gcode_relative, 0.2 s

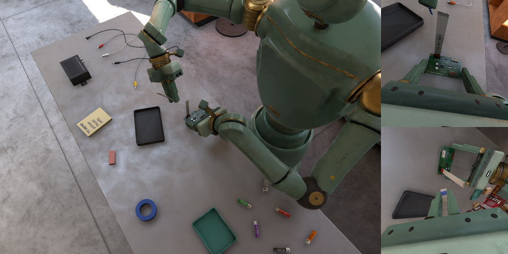R 514 -186 947, 8 59 -81, -46 74 49, 12. L 460 -116 866, 5 -76 -65, -100 -6 0, 79. Camera 749 278 1614, -28 -43 -86, -82 57 -2

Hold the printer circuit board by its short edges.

T1 G91 G1 X-8.7 Y-3.8 Z-2.0 A-1.6 B-3.8 C6.8 S8.0
T2 G91 G1 X0.1 Y0.0 Z0.0 A0.0 B0.0 C0.0 S73.2
